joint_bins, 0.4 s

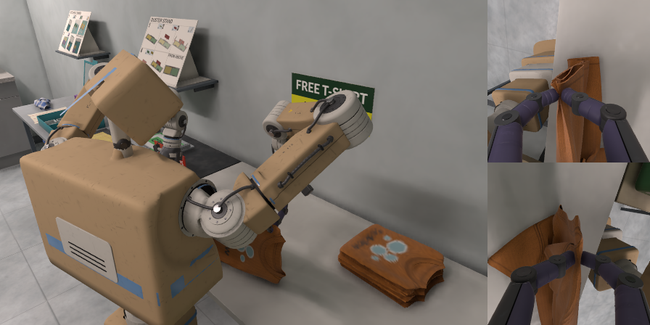R joints 131 32 -118 120 -69 43 -2, 276 -233 977, -30 2 -95, -95 6 30, 0, tips 0 1 143, 0 18 144. L joints 126 21 -118 110 -68 41 -9, 305 196 956, -29 2 -96, 96 -6 -29, 1, tips 0 -1 144, 0 -18 145. Torso joints 451. Base. Camera -443 -657 1579, 73 52 -44, 56 -83 -5

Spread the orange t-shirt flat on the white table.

120 112 116 93 124 130 93 0 128 128 128 128 128 128 123 123 122 110 127 129 120 0 128 128 128 128 128 128 128 128 128 128
